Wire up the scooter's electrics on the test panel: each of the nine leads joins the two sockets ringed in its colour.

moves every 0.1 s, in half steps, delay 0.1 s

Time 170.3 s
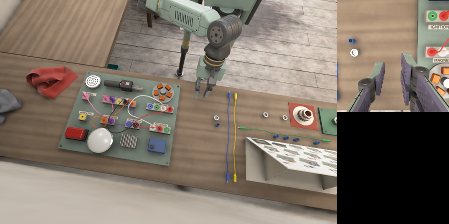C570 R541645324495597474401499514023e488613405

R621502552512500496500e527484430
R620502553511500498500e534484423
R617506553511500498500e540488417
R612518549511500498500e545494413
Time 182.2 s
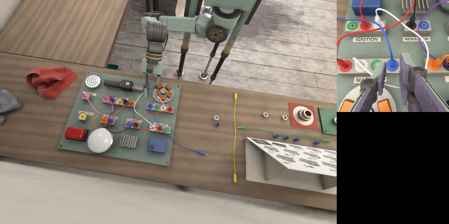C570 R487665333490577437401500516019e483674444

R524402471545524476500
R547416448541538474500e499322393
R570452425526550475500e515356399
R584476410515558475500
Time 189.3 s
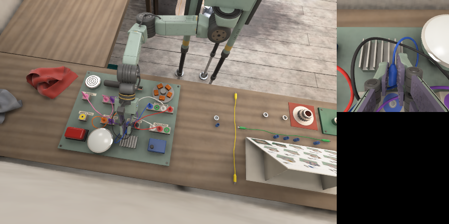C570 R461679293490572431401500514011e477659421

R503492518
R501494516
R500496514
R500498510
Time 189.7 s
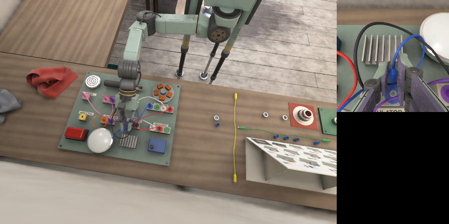C570 R462678296490572431401500514012e477659425

hold
hold
hold
R501478502500500500494
R499454503500500500494
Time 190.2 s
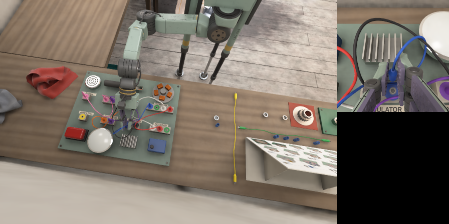C570 R462678297490572431401500514011e477659425

R501434509500500500494
R503436518
R506454540
R508482558
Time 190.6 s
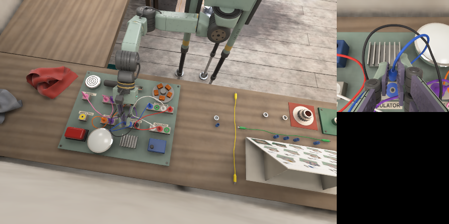C570 R462666299490572431401500514011e477653426

R507516559
R505540543
R501556516502498499500
R501556497
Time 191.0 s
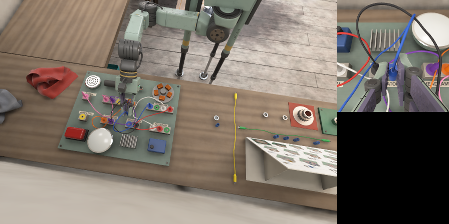C570 R464668309490571431401500514011e479655436

R498538477
R495516465
R494504460
R496502466
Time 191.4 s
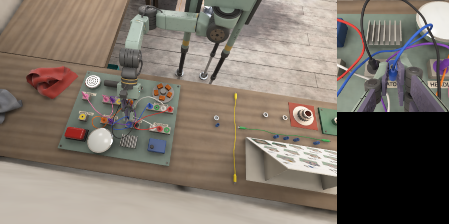C570 R463676306491572431401500513011e479659434

R498500480
hold
hold
hold
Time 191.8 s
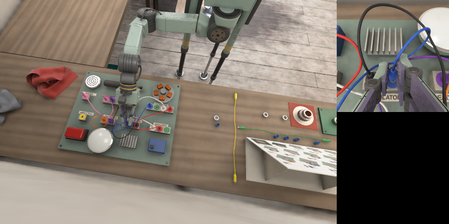C570 R462676301491572431401500514011e478658429

R499506503496500501500
R499510503491500501500
R499514503491500501500
R500516500
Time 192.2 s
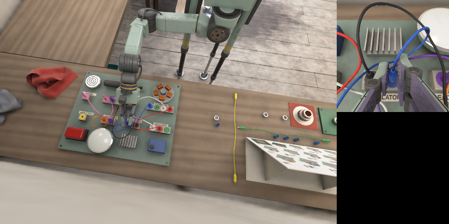C570 R462677302490570429401500514011e478661431

R502516499
hold
hold
R499514498
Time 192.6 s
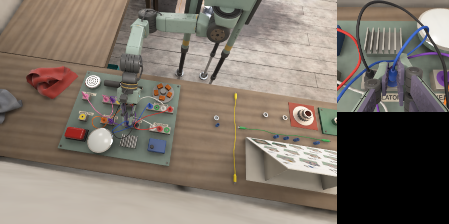C570 R463677302490568427401499514011e479662432

R499518498503498501500
R498524497503484501500
R498530497504476499500
R498524497503494501500
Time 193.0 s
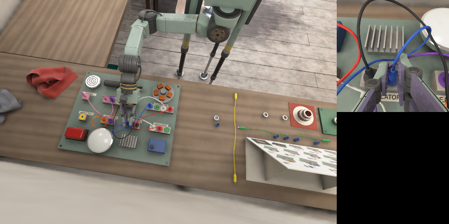C570 R462679302494568427400499507011e479663432

R499524496504520499500
R499524496504536499500
R499524496503534498500
R498524497503508498500
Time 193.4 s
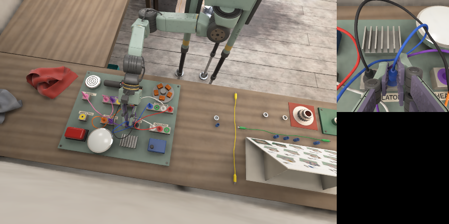C570 R463679302484567428402498520011e479662433

R498520497505482497500
R499510498505480497500
R500500500
R500498500
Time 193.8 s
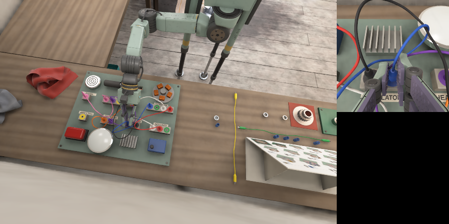C570 R463679302489568428401499514011e479662432

hold
hold
R500500500500500500510
R500500500500500500508
hold
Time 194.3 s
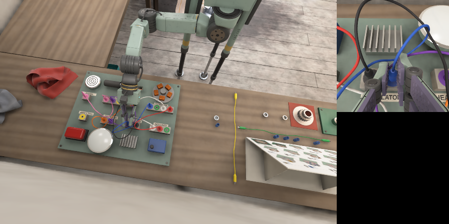C570 R462679302490569428401499514011e478662432

R499498503
R503484518
R505466535
R505444545507500500500
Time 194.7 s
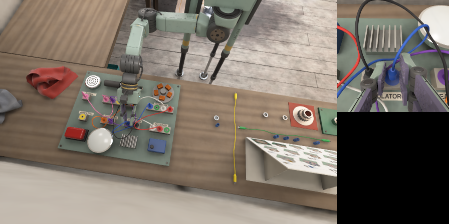C570 R463678303490569428401499514019e479661433

R506426544516500499500
R504408527531500496500
R508396509544500494504
R534398503547500494500
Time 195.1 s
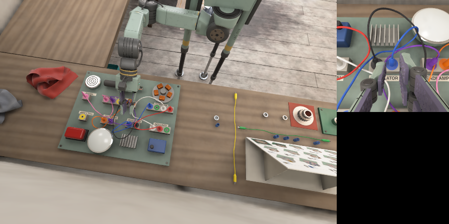C570 R463663311490576436401499514019e479648434

R565410509544500494500
R594444520531500496500
R616476527519500499500
R624498531512500499500
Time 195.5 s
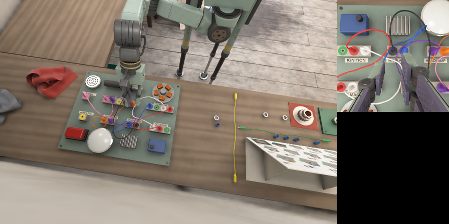C570 R475646313494592461401499514023e482625420

R628500533509500499500
R628502533508500497500
R629500532508500497500
R626500532508500497500e506484481
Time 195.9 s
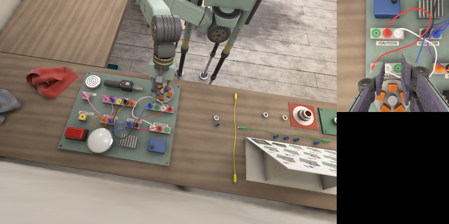C570 R501645320494594467401498514023e484619422

R626502532508500497500e500500461
R628502531508500497500e503494454
R626502532508500497500e504496439
R629500532508498497500e511488434
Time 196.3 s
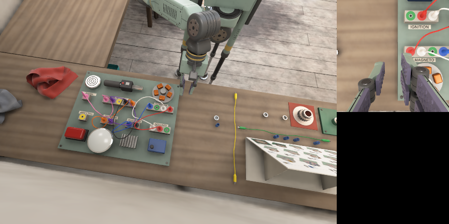C570 R527645326494596472401498514023e485616416

R629502532509498496500e515488424
R625500530508500497500e525480420
R626500532508500497500e534472418
R625500530508500497500e540476409
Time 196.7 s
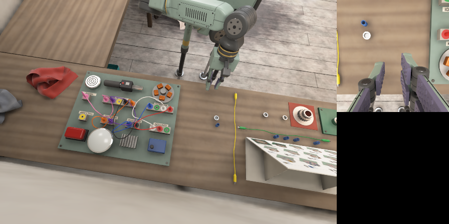C570 R553645333495597477401499514023e489612401

R626502532507500495500e548486394
R624508531508500497500e556498384
R617520529508500497500e565500390
R596548523e554520402
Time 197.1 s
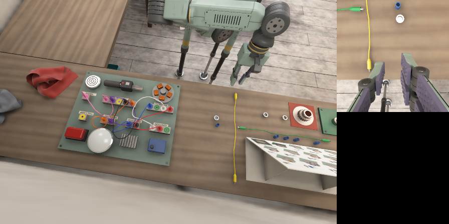C570 R579646339496598482401499514023e499608380

R570576517505500497500e536538419
R540598509e514546447
R516604501e498542472
R502600499e488538486
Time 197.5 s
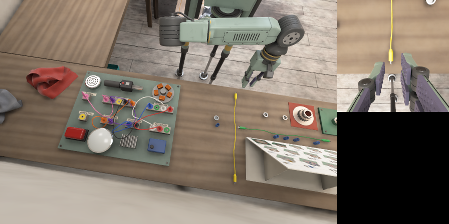C570 R594660343497599485401499514023e508614364

R500594500e489534488
R500572500e493528490
R498550501
R499526498
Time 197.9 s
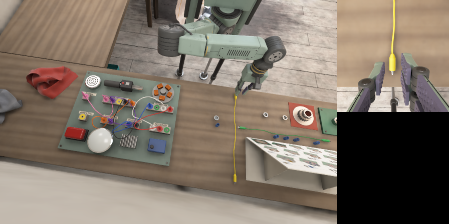C570 R595678343497599485401500514023e506620361

R499508498
R500500500
hold
R500500500
R499506496509500499500
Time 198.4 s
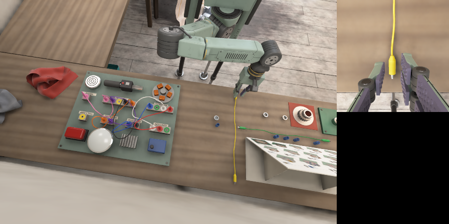C570 R594682343498599485401500514023e506622360

R500512493519500496500
R500522490525500497500
R500530490525500497500
R500534493516500499500
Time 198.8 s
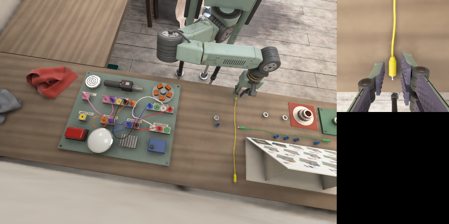C570 R594684342500600496401500514023e506626359

R499532498
R501520502
R501508502
hold
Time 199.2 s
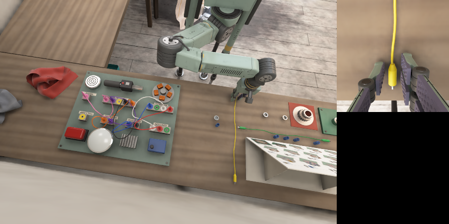C570 R594690341500600503401500514023e506630357

hold
R500500500500500500486
hold
hold
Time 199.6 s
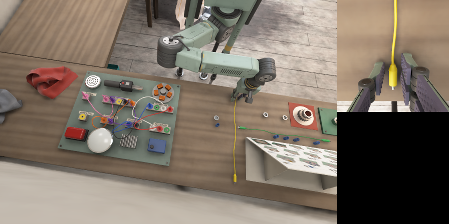C570 R595690341500600503401500514021e506630357

hold
hold
hold
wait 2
R499476498
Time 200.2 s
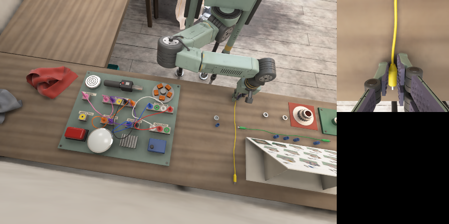C570 R595690341500600503401500514011e506630357

R498448497497500499500
R494418492488500501500
R490400490482500503500e500452524
R488384486476500504500e500446529
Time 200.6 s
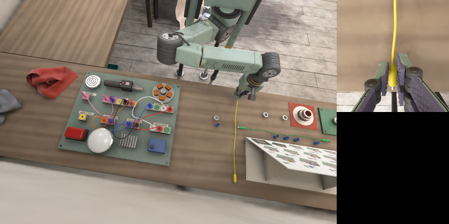C570 R594681340500600500401500514011e506625359

R487378485473500504500
R483376483473500504500
R472376481473500504500
R449394475476500504500
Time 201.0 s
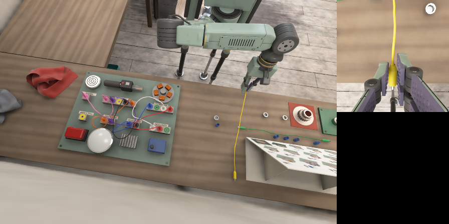C570 R591656337498598482401500514011e506614366

R423414470479500505500e463504545
R397440464481500504500
R383464461485500503500
R375478460487500502500e440530585
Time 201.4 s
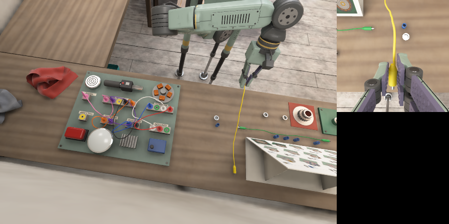C570 R577638332496594467401500513011e499613376

R377482463489502502500e447522592
R374484468488502504500e456516601
R374488476488500504500e461526595
R368492489488500504500e466524609
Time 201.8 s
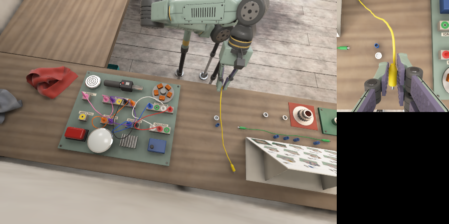C570 R552633324495591459401500514011e488619393

R372498505488500501500e468540602
R370502519488502501500e476536614
R374504529488500504500e484542611
R373506534488500504500
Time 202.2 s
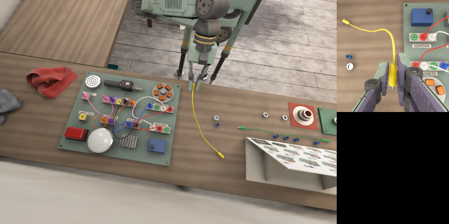C570 R525633324494587452401501514011e481626415

R373506534489500502500
R374510529489500502500
R373514520489502502500
R374522504487502502500
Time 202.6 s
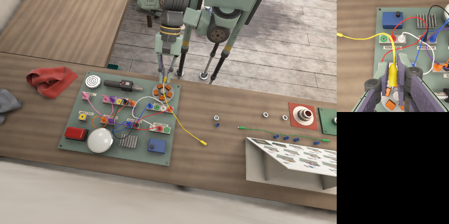C570 R499634331493583445401500513011e479639432

R376528486487500502500
R379534469489500502500
R386538458489502502500
R388544451489502502500
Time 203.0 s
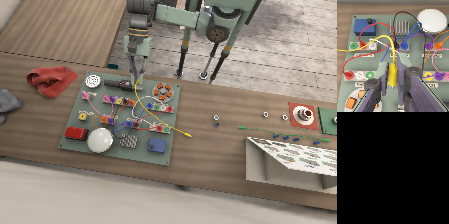C570 R473639330492578438401501513011e479651436

R394552452489500502500
R416564459491500504500
R436578467492502503500
R464588479
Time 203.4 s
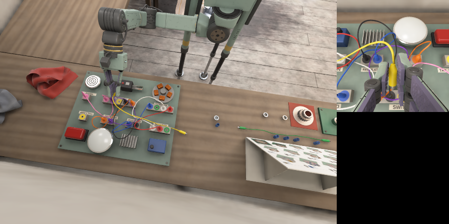C570 R452650321491574433401500513011e478659432

R486590490
R498590497498500501500
R502582499
R501568502
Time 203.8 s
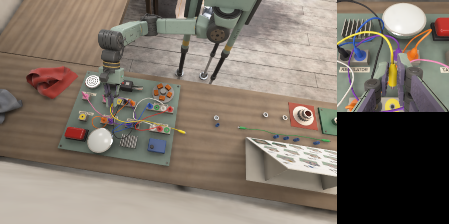C570 R447669319490572431401500514011e480671433

R501550502
R502528503
R500510507
R501500512
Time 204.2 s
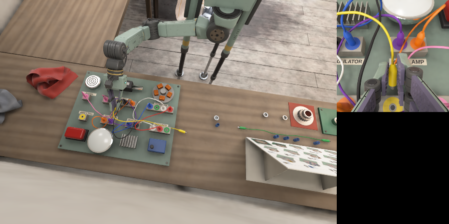C570 R447679319490572431401500514011e482678435

R501494516
R503492518
R504492519
R504494519
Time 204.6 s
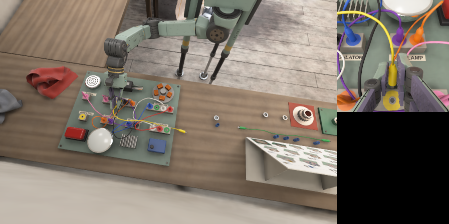C570 R447679321490572431401500514011e483679437

R501496516
hold
hold
hold
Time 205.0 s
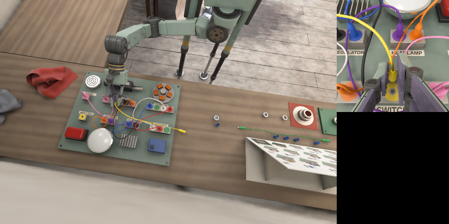C570 R447678324490572431401500514011e483679439

R501488504494500499494
R501480509488500501494
R503480522491500501494
R504490531
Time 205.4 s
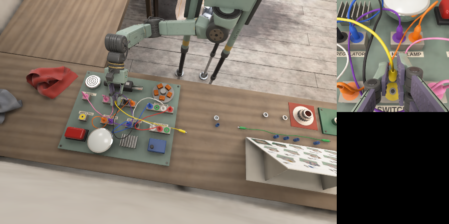C570 R448676325490569428401500514011e484680441

R503500525
R501506509
R500512500
R500516500
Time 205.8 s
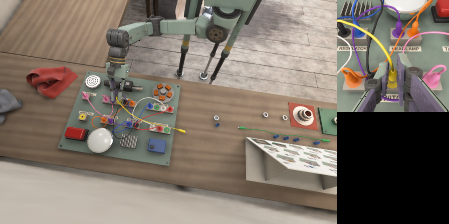C570 R448675330490568427401500514011e485682444

R500518500
R500516500
R499514498
hold
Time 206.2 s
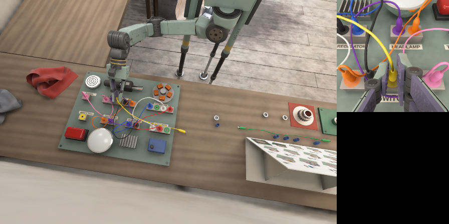C570 R448677330490568427401500514011e486683444

hold
R501514497503500501500
R501518497506498501500
R499522496506484501500
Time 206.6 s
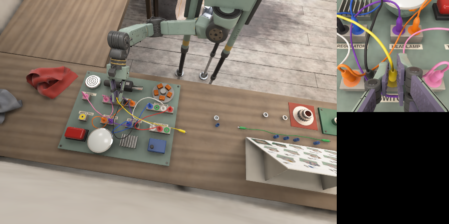C570 R448678330490568427401499514011e486684445

R499526496503474501500
R499524496502492499500
R499524496504520499500
R499524496506536498500e506512505
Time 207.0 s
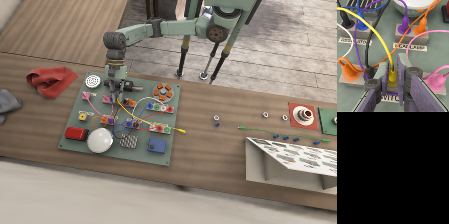C570 R448679330496567426400498504011e486684444

R499524496505534497500e505510504
R499522496503510498500
R498520497503484498500
R499510498503480498500
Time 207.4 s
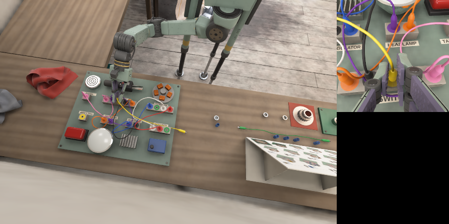C570 R448679329482568429403498523010e487685445

R499500498
R500498500504498499500
R500496500
hold
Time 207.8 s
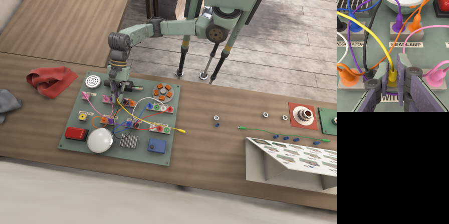C570 R448679329489569429401499514010e486683444

hold
R500498500500500500510
R500500500498500501508
hold
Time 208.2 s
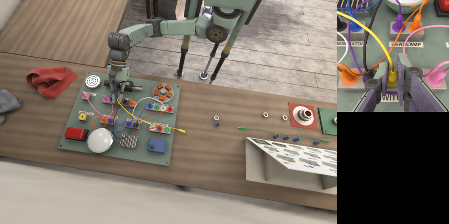C570 R448679329489570429401499514010e486683444

R501500504
R503484518
R505464535502500499500
R505440545508502497500
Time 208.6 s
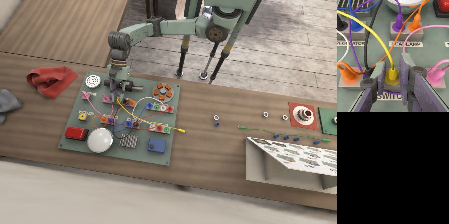C570 R448678330489569428401498514019e486683445

R505422543517504493500
R504406527531508488500
R506396505545512484504
R526404482547522480500
